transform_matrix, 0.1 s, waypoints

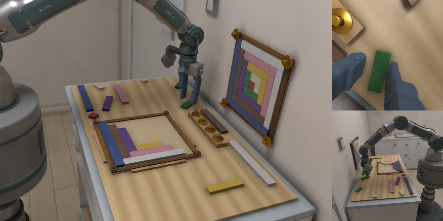R 713 62 858, 0 -1 -100, -52 86 -1, 34. Base. Camera 172 -997 1446, 35 80 -49, 93 -37 6
matrix: -0.857 -0.515 -0.005 0.713 -0.515 0.857 -0.015 0.062 0.011 -0.010 -1.000 0.858; gripper: 0.034
base: 0.000 0.000 0.000

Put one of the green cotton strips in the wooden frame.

matrix: -0.837 -0.547 0.005 0.730 -0.547 0.837 -0.002 0.077 -0.003 -0.004 -1.000 0.850
base: 0.001 0.000 -0.001
